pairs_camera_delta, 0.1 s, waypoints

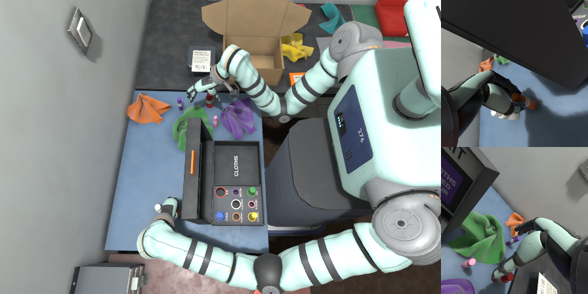R -57 -169 848, -2 39 92, -100 0 -2, 81, tips 13 -10 103, 18 89 104, 3 90 105. L -149 210 785, -2 39 92, 1 92 -39, 12, tips 13 -25 105, 18 -52 106, 3 -48 106. Base. Camera 870, 2 -39 -92

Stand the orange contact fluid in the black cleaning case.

R: position x=+0 y=+0 z=+0 | L: position x=+0 y=+0 z=+0 rotation rx=+0.0 ry=-0.3 rz=-0.6 grip=-1 thumb thumb_x=+0 thumb_y=+1 thumb_z=+0 index index_x=+0 index_y=-1 index_z=+0 middle middle_x=+0 middle_y=+6 middle_z=+0 | base forward=+0 left=+0 turn_left=+0.0
